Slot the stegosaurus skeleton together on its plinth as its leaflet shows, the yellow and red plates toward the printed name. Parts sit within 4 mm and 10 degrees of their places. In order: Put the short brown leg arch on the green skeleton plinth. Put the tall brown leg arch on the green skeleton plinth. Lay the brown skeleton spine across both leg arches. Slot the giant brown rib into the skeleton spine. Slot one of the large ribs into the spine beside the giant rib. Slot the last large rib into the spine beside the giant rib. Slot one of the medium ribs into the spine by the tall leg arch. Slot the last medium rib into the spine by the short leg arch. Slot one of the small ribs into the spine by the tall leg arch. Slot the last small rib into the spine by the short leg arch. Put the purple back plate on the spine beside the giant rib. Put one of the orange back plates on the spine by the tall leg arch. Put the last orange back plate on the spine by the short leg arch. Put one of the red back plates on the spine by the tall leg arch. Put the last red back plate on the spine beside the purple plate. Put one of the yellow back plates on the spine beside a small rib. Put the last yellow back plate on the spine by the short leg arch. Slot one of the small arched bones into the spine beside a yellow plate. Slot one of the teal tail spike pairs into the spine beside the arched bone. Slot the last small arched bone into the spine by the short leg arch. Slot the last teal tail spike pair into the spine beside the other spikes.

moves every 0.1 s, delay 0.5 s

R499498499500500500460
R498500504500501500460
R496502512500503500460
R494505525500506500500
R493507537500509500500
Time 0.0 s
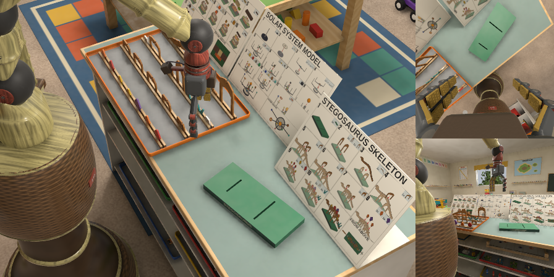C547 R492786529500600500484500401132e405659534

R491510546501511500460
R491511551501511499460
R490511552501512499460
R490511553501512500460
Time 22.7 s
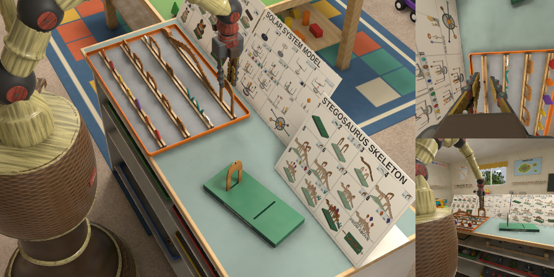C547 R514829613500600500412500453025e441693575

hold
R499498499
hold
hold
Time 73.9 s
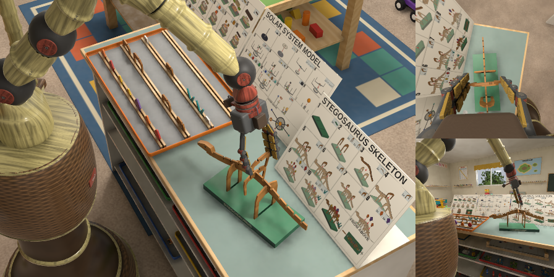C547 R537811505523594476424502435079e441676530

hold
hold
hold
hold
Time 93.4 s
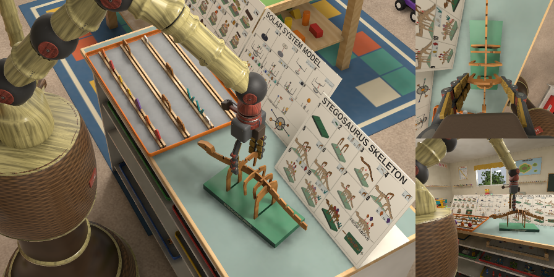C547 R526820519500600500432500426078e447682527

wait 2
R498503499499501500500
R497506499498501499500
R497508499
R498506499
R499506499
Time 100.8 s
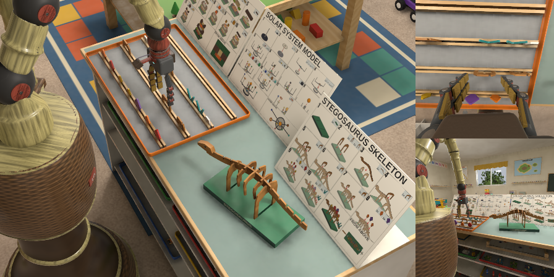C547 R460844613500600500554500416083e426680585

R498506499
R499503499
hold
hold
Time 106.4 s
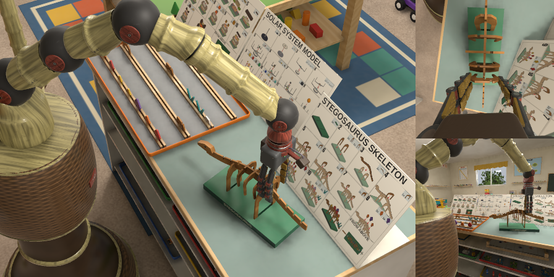C547 R545823499501600500567499574066e457697517

hold
R498501499502500501500
R498503498504501503500
R499505498
R500505498
R498506500
R498505500
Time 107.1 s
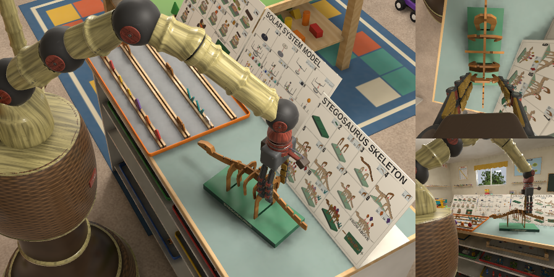C547 R545824499500600501567499574066e458697517

R499504500
R499503500
hold
hold
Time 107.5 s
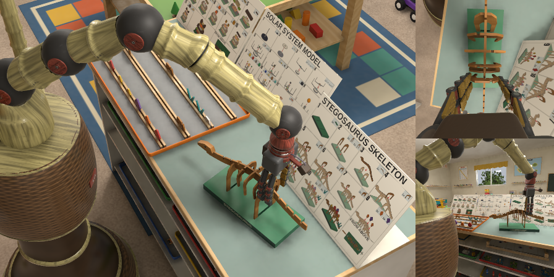C547 R545827498498600503568499573066e459700515

hold
hold
hold
hold
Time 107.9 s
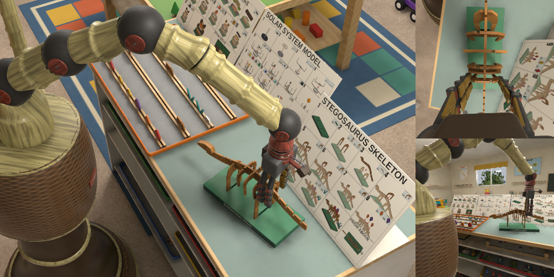C547 R545828498498600503568499573066e460701515

hold
R499501500
R499503500
R499503500
R499501499500500500512
hold
R498499500
hold
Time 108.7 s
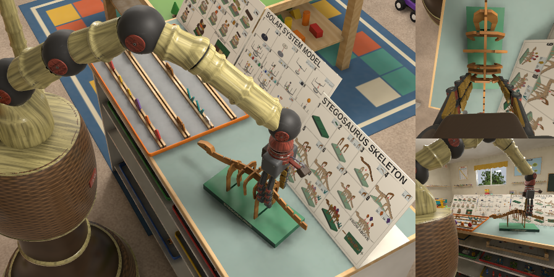C547 R545829498498600503568499573066e460702515

hold
hold
hold
hold
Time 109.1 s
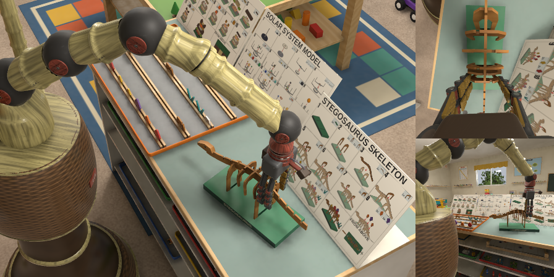C547 R545830498498600503568499573069e461702515

R499490499
R499480500
R498467501
R495462505500501500504
R490467514500504500500
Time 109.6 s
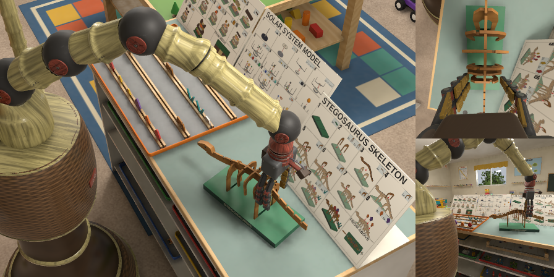C547 R545830498498600503568499573079e461702515

R484477524500507500500
R478487535500510500500
R473493543500512500500
R469498548500514501500
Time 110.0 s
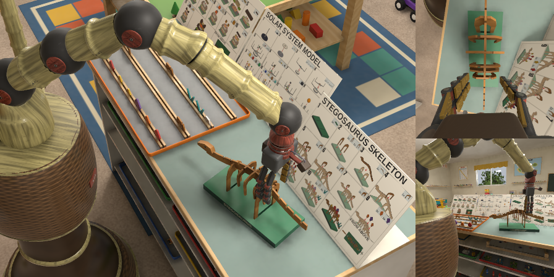C547 R544819499499600503568499573079e457696517

R469500548500514501500
R469502547500514500500
R469504546500514500500
R469504546501514501500
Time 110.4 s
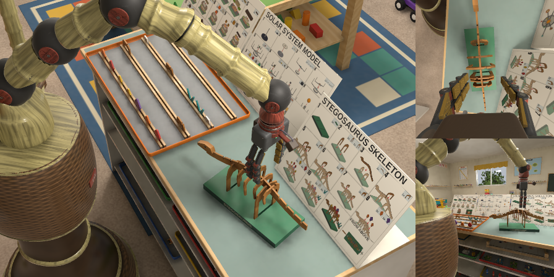C547 R536813513500600503578498563083e449685524

R469504547501513501500
R469504547500513500500
R469504547500514500500
R469504547501514500500
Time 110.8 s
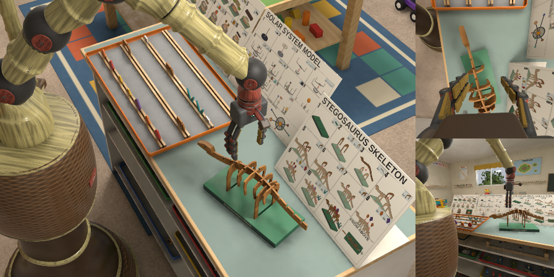C547 R523814533500600502589499545083e442678534

R469504546501513501500
R469504546501513501500
R470504546501514500500
R469505547500514500500
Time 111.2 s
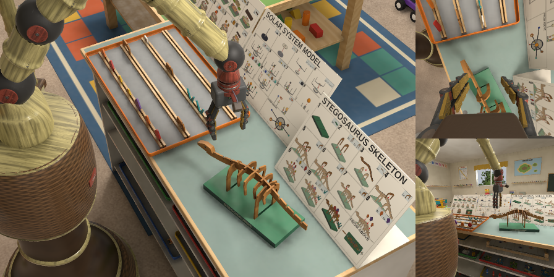C547 R508817556501600502597499524083e436673544

R469504547500513501500
R470504547501513501500
R469505546501514501500
R469505546501514500500
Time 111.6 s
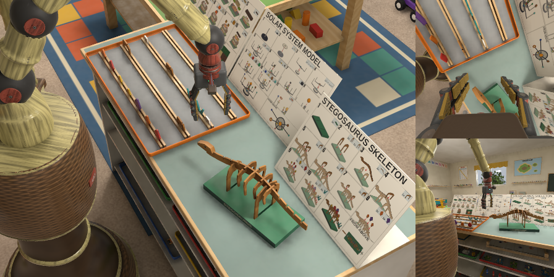C547 R497820573501600502600499506083e431671554

R470504547501513500500
R470504547501513501500
R470504547501514501500
R470505547501514500500
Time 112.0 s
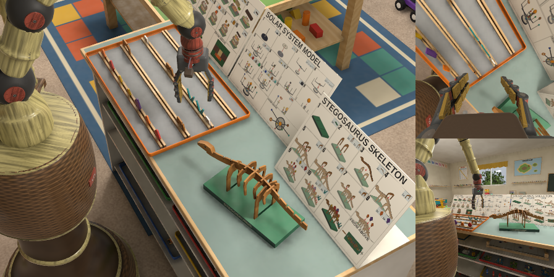C547 R483823596501600501599499483083e426671565

R469505547501513500500
R469505547501513501500
R469504547501514501500
R470504548501514501500
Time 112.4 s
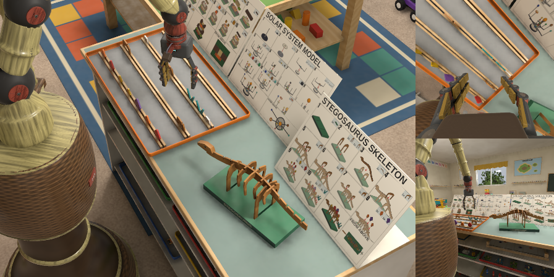C547 R470825616501600500593499463083e420672576

R470505547501513501500
R470505547501513500500
R469505547501513500500
R469504547501514501500
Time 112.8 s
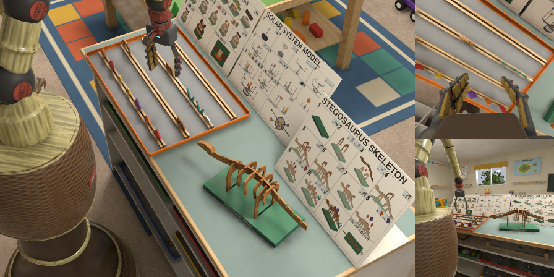C547 R459827633501600500585499447083e415674588

R470504547501514501500
R470504548501514501500
R470505548501513500500
R470505547501513500500
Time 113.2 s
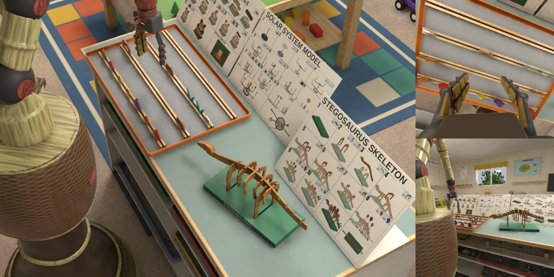C547 R446830653501600500573499432083e409679599

R470505545501513501500
R475508538501511501500
R482513528501508500500
R489515516501505500500
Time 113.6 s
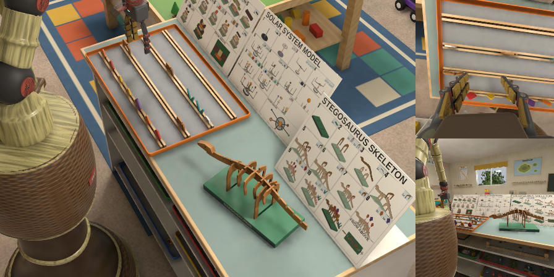C547 R433833674501600499557499418083e402686611

R495514507
R498510501
R499506500
R499502499501500500500
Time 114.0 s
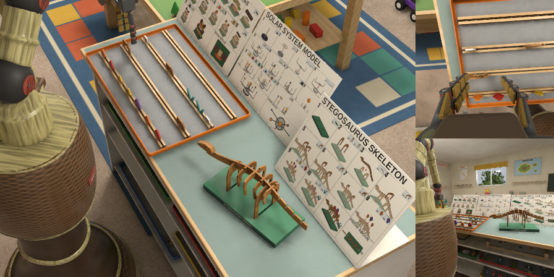C547 R423837690501600499543499410083e397694620

hold
hold
hold
hold
